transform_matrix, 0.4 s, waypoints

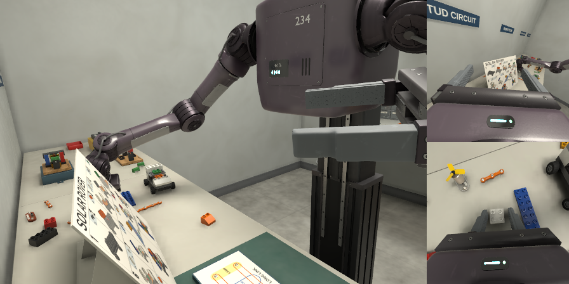R 483 -530 823, -17 -62 -76, -96 27 0, 46. L 415 275 1189, 55 -83 -7, -81 -56 16, 110. Base. Camera 625 431 1233, -52 -82 -25, -84 55 -6
right matrix: -0.205 -0.963 -0.174 0.483 -0.736 0.268 -0.621 -0.530 0.645 0.001 -0.764 0.823; gripper: 0.046
left matrix: 0.172 -0.814 0.554 0.415 0.031 -0.558 -0.829 0.275 0.985 0.160 -0.070 1.189; gripper: 0.110
base: 0.000 0.000 0.000

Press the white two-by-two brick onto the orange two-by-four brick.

right matrix: -0.204 -0.963 -0.175 0.483 -0.736 0.268 -0.621 -0.530 0.646 0.002 -0.764 0.823; gripper: 0.000
left matrix: 0.171 -0.815 0.554 0.415 0.031 -0.558 -0.829 0.275 0.985 0.159 -0.070 1.189
